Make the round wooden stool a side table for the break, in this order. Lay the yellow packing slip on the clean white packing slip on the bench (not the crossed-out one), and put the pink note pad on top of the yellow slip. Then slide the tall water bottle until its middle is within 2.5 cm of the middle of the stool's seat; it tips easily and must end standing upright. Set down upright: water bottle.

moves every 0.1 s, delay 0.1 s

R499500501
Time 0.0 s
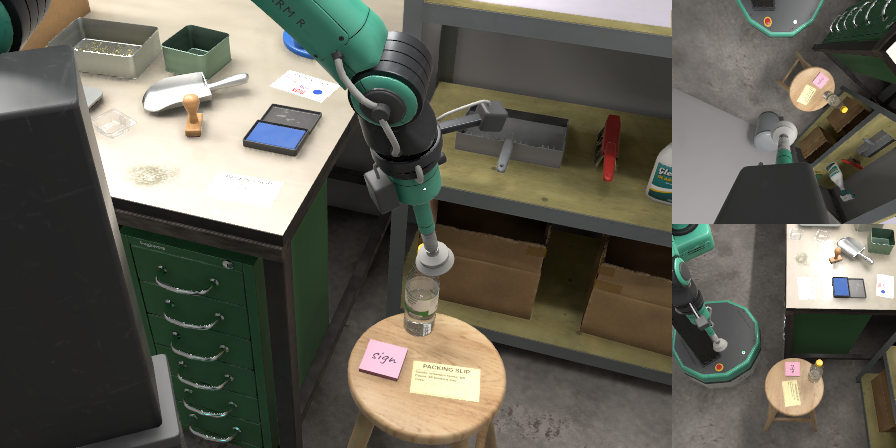C541 R528651403524596515464494593040e450537396

R499501502500499499500
R500504503499497499500
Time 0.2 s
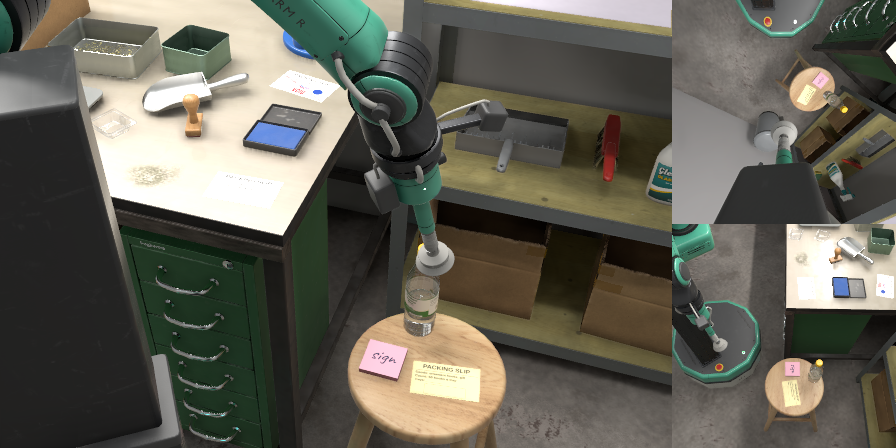C541 R528651403525596515464494593040e450537396

R501508507498494498500
R502513510497490496500
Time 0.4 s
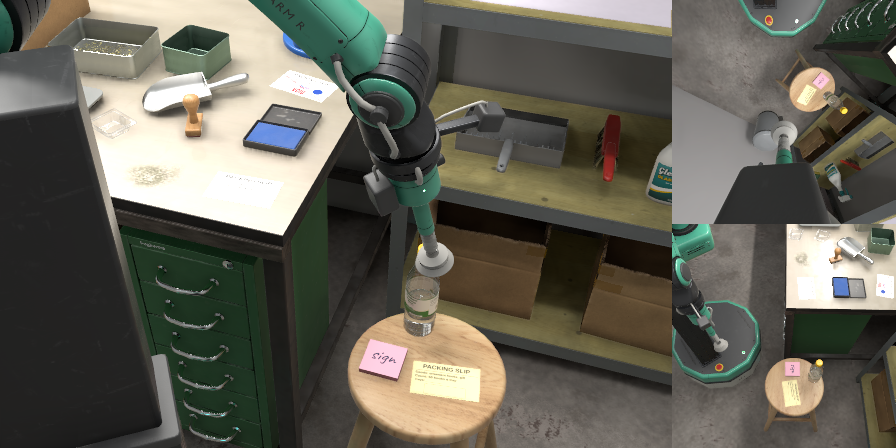C541 R528652404525596515461495592040e450537396

R502517513496487494500
R503519514494486492500
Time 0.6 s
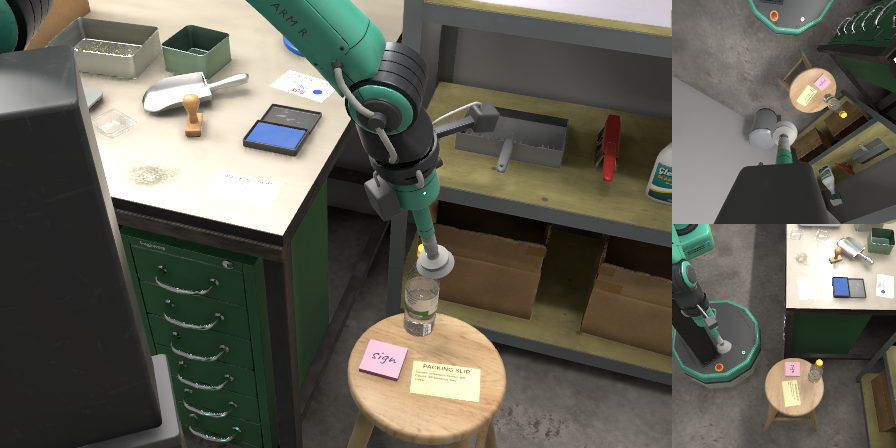C541 R529656406527595515454499589040e451538397

R504520515493485491500
R504521516492485491500
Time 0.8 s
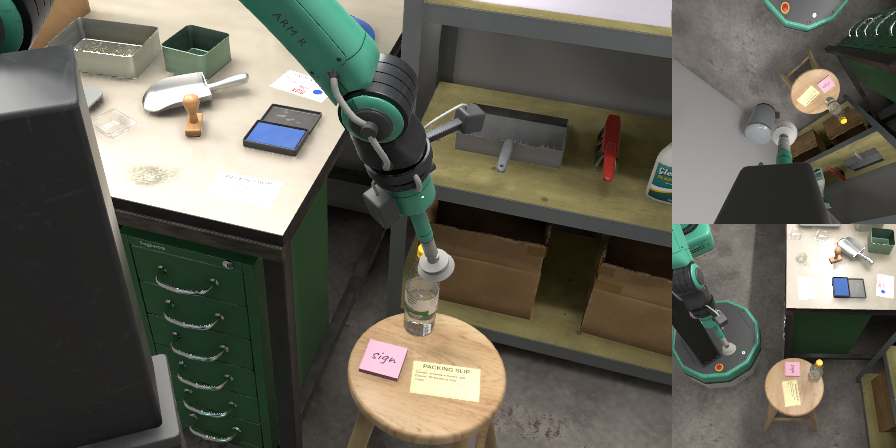C541 R530660409531594513444507583040e453539398

R503522516491485491500
R503521516491485491500
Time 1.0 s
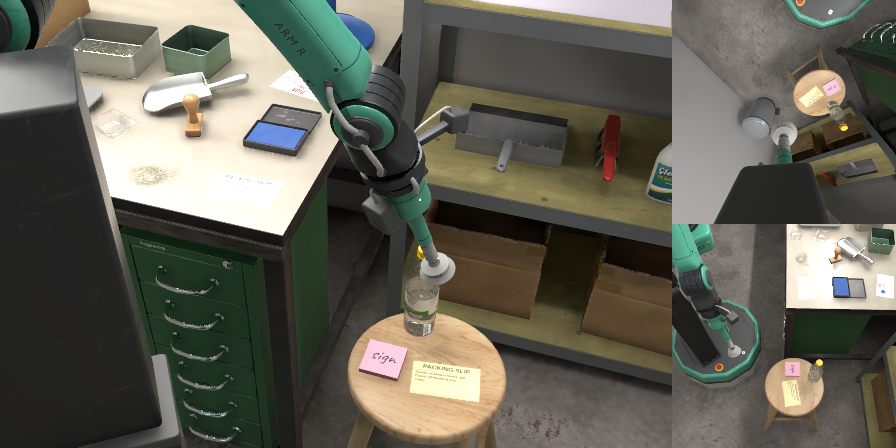C541 R531665413535593511436515575040e455541400

R504520515492485491500
R504521515492484492500
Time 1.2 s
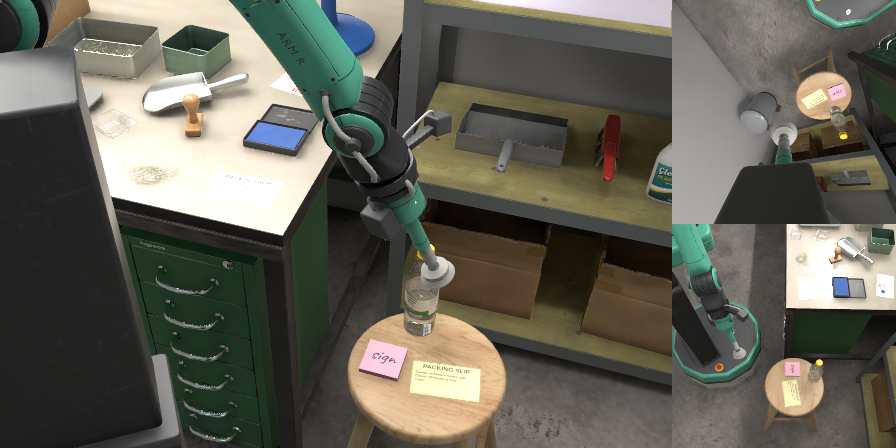C541 R532669416540591509429524566040e457543403

R504520515493485493500
R503518515494487495500
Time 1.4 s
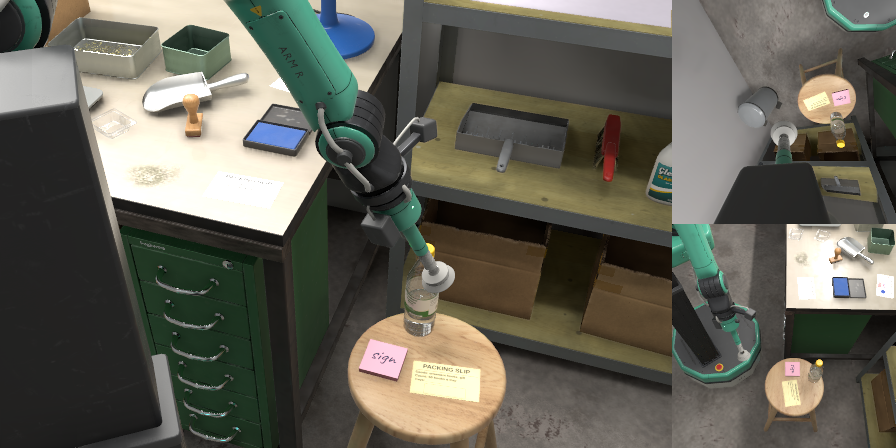C541 R533674419544590508424532556040e459546405

R503517514495487495500
R503519515495485496500
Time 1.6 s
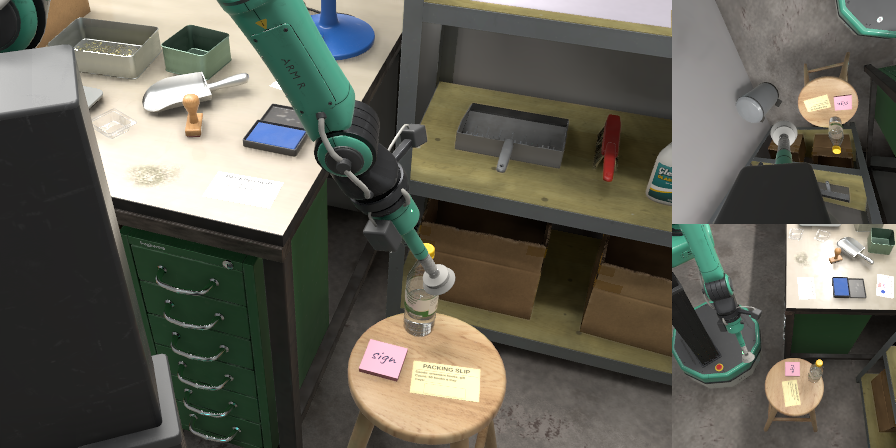C541 R534678422546588509420537547040e461550407

R504521517494483496500
R504523518493483497500
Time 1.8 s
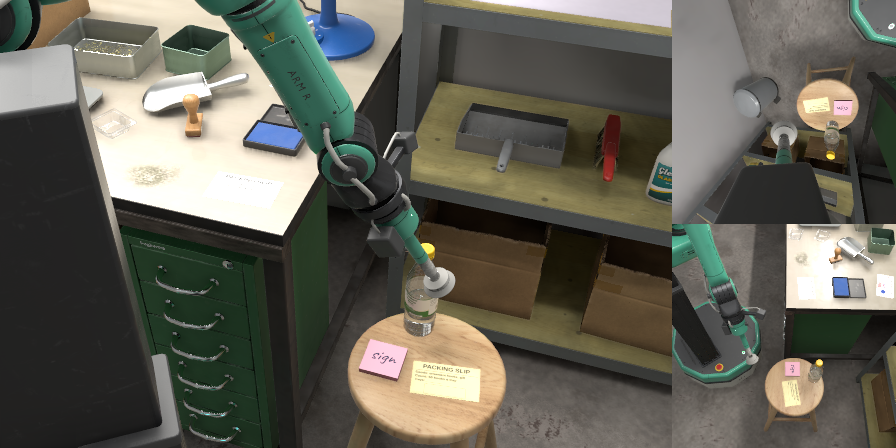C541 R535682425547588510416541536040e461555408

R503525517493483497500
R504524517493483497500
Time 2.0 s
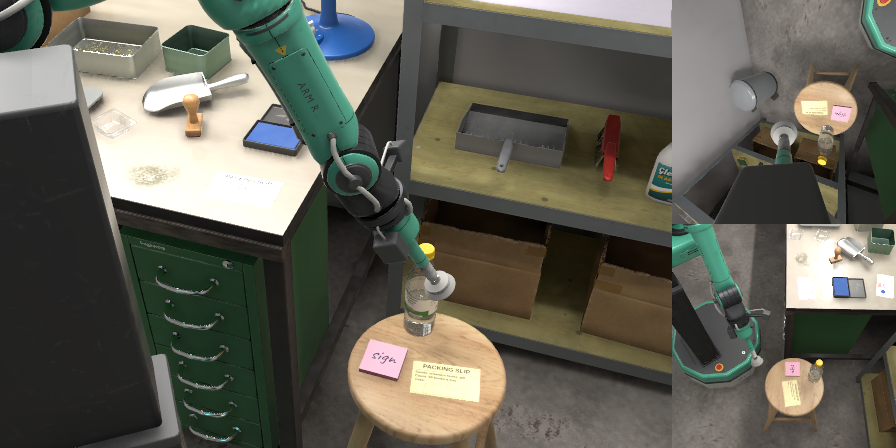C541 R536688428548587512413544522040e464559410

R504524518493482497500
R504524518493482497500
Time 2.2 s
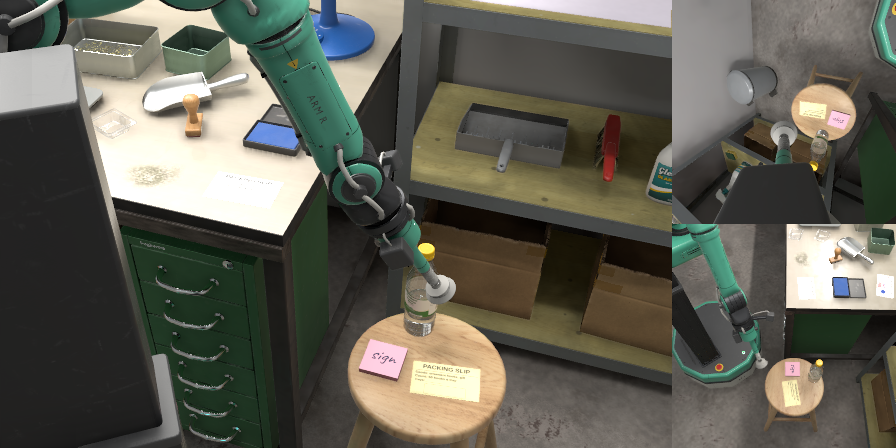C541 R537693432548587513412547508040e467563413

R503524517493483497500
R503524517492483497500
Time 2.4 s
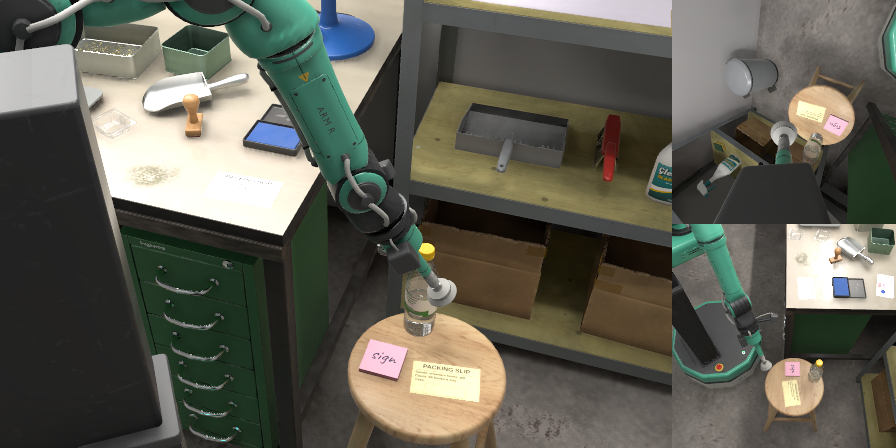C541 R538698436547587515413549494040e469568415

R504524517492483498500
R504523517492483499500
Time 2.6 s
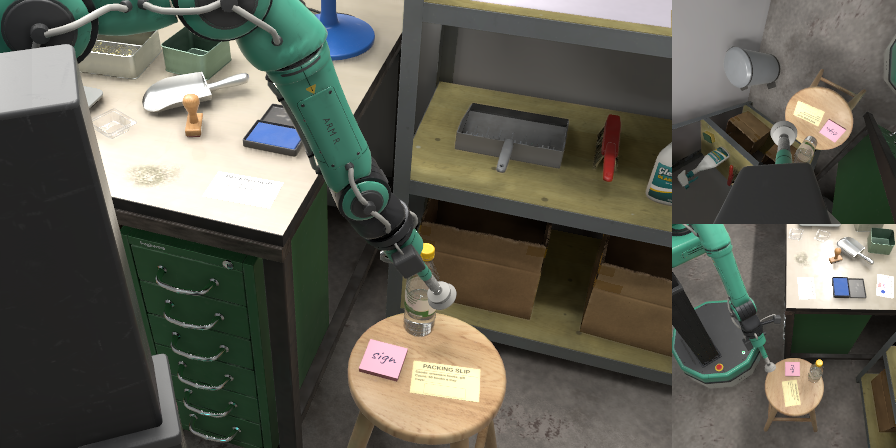C541 R539704439547587515415549480040e471573417

R504523517492482499500
R504524516492482499500
